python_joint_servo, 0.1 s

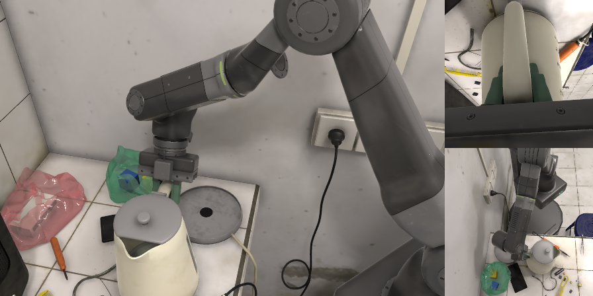R joints 59 47 74 29 69 -117, 364 -426 144, 32 33 -89, -71 71 1, 24. Torso joints 398. Camera 591 114 789, -43 -64 -64, -84 55 2
arm.servo_j([1.031, 0.815, 1.300, 0.500, 1.200, -2.039])
arm.gripper.move(0.024)
torso.move(0.398)

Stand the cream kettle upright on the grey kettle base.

arm.servo_j([1.043, 0.782, 1.282, 0.521, 1.258, -2.033])
arm.gripper.move(0.000)
